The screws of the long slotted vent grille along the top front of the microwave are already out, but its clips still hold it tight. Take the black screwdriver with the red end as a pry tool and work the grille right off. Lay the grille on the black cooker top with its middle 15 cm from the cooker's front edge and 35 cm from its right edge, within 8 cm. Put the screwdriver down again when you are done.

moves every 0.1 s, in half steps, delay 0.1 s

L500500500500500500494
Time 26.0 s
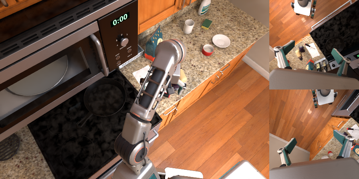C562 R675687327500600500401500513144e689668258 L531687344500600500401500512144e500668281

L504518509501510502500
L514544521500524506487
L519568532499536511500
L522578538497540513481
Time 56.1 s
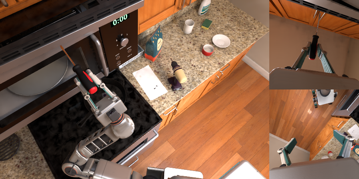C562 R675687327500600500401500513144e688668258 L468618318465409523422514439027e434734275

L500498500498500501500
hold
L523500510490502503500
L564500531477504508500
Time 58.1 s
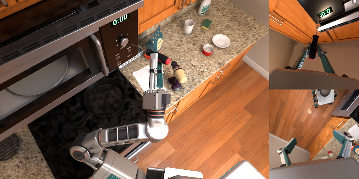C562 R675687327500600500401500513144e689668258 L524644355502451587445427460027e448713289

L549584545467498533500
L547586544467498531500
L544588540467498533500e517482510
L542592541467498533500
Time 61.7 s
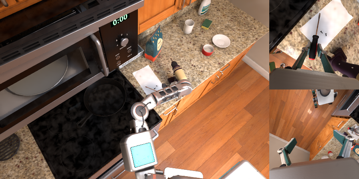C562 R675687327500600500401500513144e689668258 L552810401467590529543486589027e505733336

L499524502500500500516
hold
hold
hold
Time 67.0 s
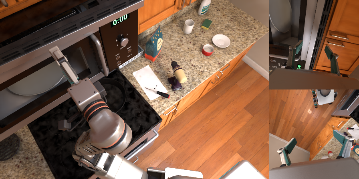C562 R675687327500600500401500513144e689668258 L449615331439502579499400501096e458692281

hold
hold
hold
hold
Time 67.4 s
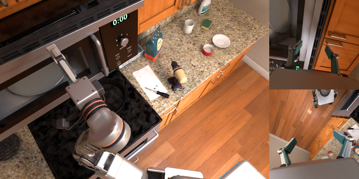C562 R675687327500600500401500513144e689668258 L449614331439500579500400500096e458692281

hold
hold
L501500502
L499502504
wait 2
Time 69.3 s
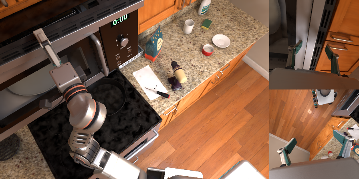C562 R675687327500600500401500513144e689668258 L435615346443491582506400493096e451702284

L502500499502500499460
L500502500500500500460
L500502500500500500460
L500500500500500500460
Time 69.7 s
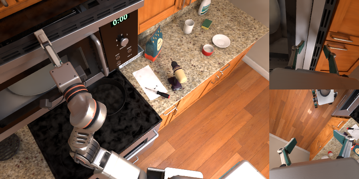C562 R675687327500600500401500513144e689668258 L435615347444490582506400492067e451702284

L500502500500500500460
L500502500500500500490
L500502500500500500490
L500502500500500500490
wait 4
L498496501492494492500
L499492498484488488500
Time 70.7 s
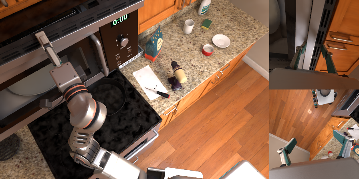C562 R675687327500600500401500513144e689668258 L435614347444490582506400492060e452702284

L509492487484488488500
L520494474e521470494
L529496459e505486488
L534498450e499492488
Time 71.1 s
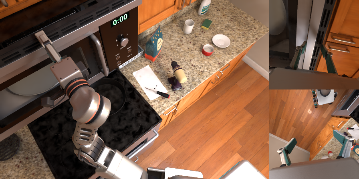C562 R675687327500600500401500513144e689668258 L437614344438500579500400500061e457695284

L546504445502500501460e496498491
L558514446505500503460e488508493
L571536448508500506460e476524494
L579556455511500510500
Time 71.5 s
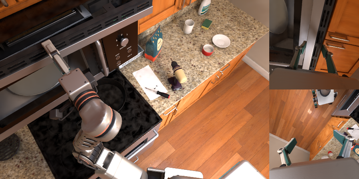C562 R675687327500600500401500513144e689668258 L444614336439498579501400498063e456695283

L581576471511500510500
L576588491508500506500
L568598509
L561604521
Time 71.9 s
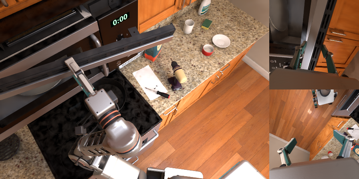C562 R675687327500600500401500513144e689668258 L460629330439488578508401491063e449705282

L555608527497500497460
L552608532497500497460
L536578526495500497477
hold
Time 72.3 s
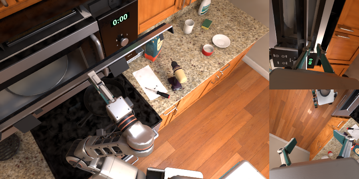C562 R675687327500600500401500513144e689667258 L469645334439488578507401490022e446709281

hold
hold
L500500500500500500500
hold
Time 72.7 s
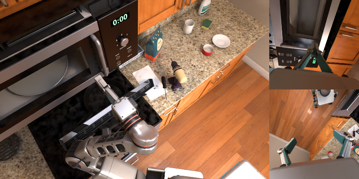C562 R675687327500600500401500513144e689668258 L471650336439490578507401492000e445709280

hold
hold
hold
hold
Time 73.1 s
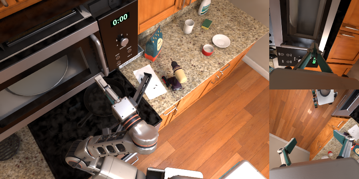C562 R675687327500600500401500513144e689668258 L471650336438489578507401492000e445709280

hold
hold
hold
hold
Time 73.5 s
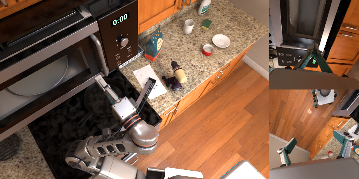C562 R675687327500600500401500513144e689668258 L471650336438489578507401492000e445709280

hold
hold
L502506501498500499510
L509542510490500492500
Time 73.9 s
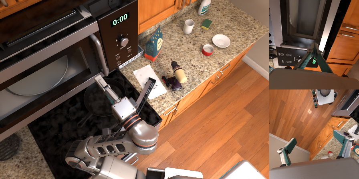C562 R675687327500600500401500513144e689668258 L471650336438489578507401492000e445709280

L518582522481498484520
L524614529474498478500
L525624531471496477510
L524626529469496475500
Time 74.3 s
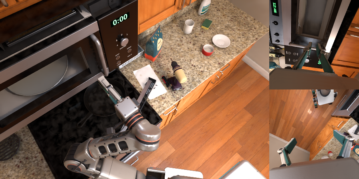C562 R675687327500600500401500513144e689668258 L473661339438501578500400500020e444707276

L524626529469498475509
L524624529468498473500
L526626530468498473510
L526624528468498473500e508496514
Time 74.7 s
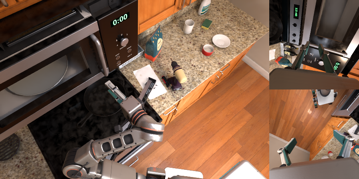C562 R675687327500600500401500513144e689668258 L478686345438526574482404520044e446702271

L525622526471496475510e506504523
L523620523470496473500
L522618519470494473510
L521614515470494473500
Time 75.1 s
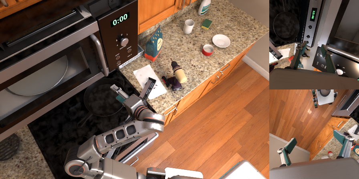C562 R675687327500600500401500513144e689668258 L482708350442548566467412535064e447703275

L520612511472494472504
L517610508472492470500
L514610507474492470504e491536529
L513606503474490470500
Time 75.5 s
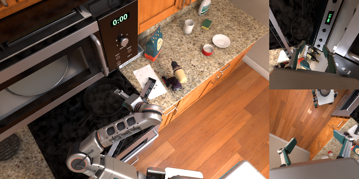C562 R675687327500600500401500513144e689668258 L485725352448566555453425546075e447705278

L514604498474490470503
L511600495474488470500
L510598491473486468503
L507596488475484467500
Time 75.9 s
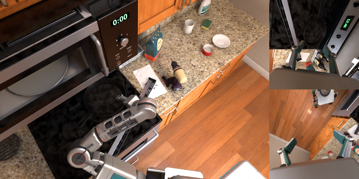C562 R675687327500600500401500513144e689668258 L488746352460584538436445553084e444713283

L506594484475484467504
L506592482475484467500
L506592482475484467503
L504592483475482467500
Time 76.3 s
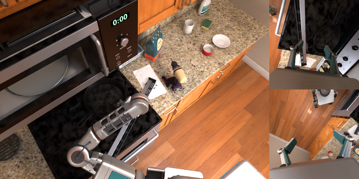C562 R675687327500600500401500513144e689668258 L489761349473594523423465553089e442719283

L504592483475484469503
L504590484478484471500
L505588486481486474500
L503584489487490481500
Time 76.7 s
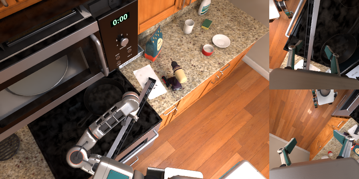C562 R675687327500600500401500513144e689668258 L490779346493600506412491547095e438730282

L502578493491494488500
L501554496
hold
hold
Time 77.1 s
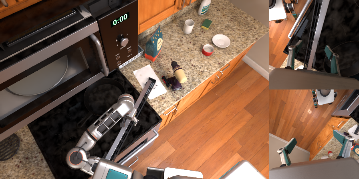C562 R675687327500600500401500513144e689668258 L490791345499600500410500544095e436735281

hold
hold
L502528506500500500495
L503556510500500500489
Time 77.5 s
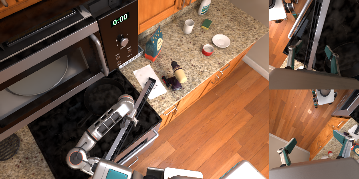C562 R675687327500600500401500513144e689668258 L490791345500600500410500544095e436735281

L503578510
L503576510501502498500
L502568506
L501558504
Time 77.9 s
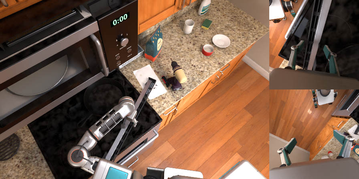C562 R675687327500600500401500513144e689668258 L491804347500600500411500545084e436739283

L501550502
L501542502500500500500
L500528500
hold
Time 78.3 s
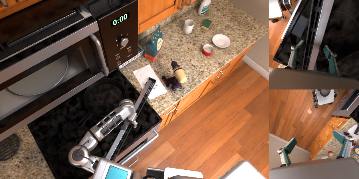C562 R675687327500600500401500513144e689668258 L491813347500600500411500545084e436741283

hold
L500500500500500500460
L500500500500500500460
L500500500500500500460
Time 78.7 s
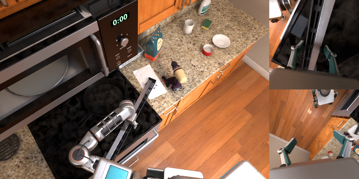C562 R675687327500600500401500513144e689668258 L491814347500600500411500545083e436741283

L500500500500500500460
L500500500500500500490
L500500500500500500490
L500500500500500500490
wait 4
L497482497
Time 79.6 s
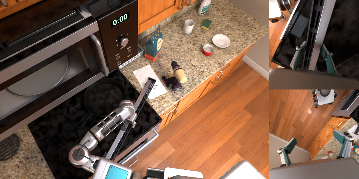C562 R675687327500600500401500513144e689668258 L491814347500600500411500545060e436741283

L494466491
L489454488500504500500
L481456484502506499500
L466470480500512500500
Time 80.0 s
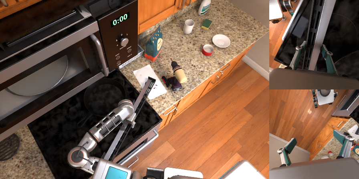C562 R675687327500600500401500513144e689668258 L489809346500600500411500546060e435741282

L450482476500518500500
L439492471500524500500
L436496469501524502500
L434498470501524502500
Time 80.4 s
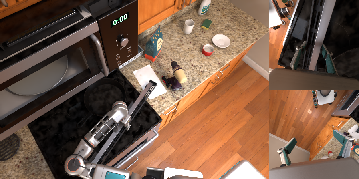C562 R675687327500600500401500513144e689668258 L479806340501600500419500558060e431746271

L434498470501524502500
L432498470500524500500
L434498468498524501500
L436500469498524501500e496538452
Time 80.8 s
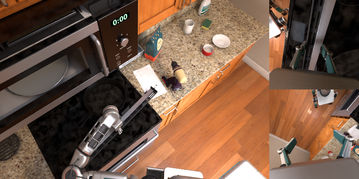C562 R675687327500600500401500513144e689668258 L468806335501600500429500571060e429753260

L441504472499522502500
L451510478501516502500
L462518481501510502500
L476524486
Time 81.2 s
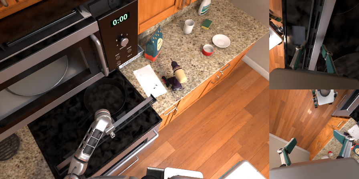C562 R675687327500600500401500513144e689668258 L459807330500600500438500578060e429759253

L485530491
L495528495
L497526497500500500500
L499514498
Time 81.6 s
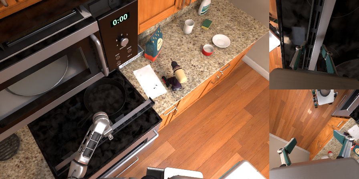C562 R675687327500600500401500513144e689668258 L457813329500600500438500579060e429761250

hold
hold
hold
L500500500500500500540
hold
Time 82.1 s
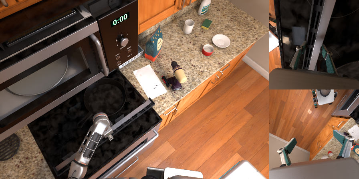C562 R675687327500600500401500513144e689668258 L457814329500600500439500579060e429761250

hold
hold
hold
hold
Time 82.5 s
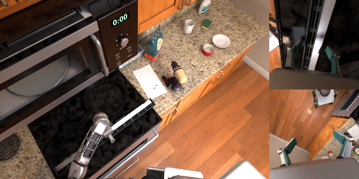C562 R675687327500600500401500513144e689668258 L457814329500600500439500579100e429761250

L500488500
L500466500
L502444499501500502500
L503432497503500503500
L505428495508500508500e501500504
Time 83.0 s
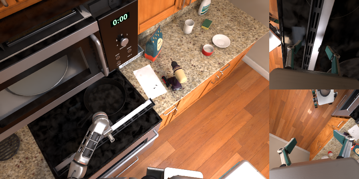C562 R675687327500600500401500513144e689668258 L457809329500600501439500579100e429760250

L508428490515500511500e501506496
L509426487521500515500
L512426482523500519500
L514424482526500522500
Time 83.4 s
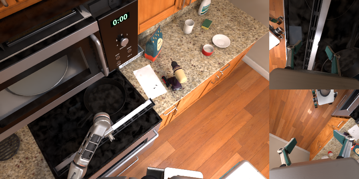C562 R675687327500600500401500513144e689667258 L458794327492599511439487578100e429760249

L515424479529500523500e497482480
L512436484523500519500e495478481
L508462490513500511500
hold
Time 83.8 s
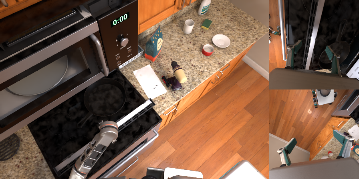C562 R675687327500600500401500513144e689668258 L461782324480594526442467574100e428757246

hold
hold
hold
hold
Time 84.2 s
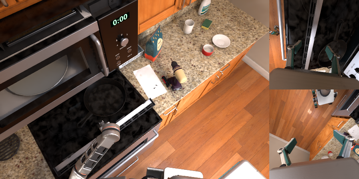C562 R675687327500600500401500513144e689668258 L461781324479594527442466574100e428757246

hold
hold
hold
hold
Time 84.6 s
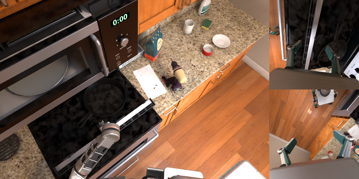C562 R675687327500600500401500513144e689668258 L461781324479594527442466574100e428757246

hold
hold
hold
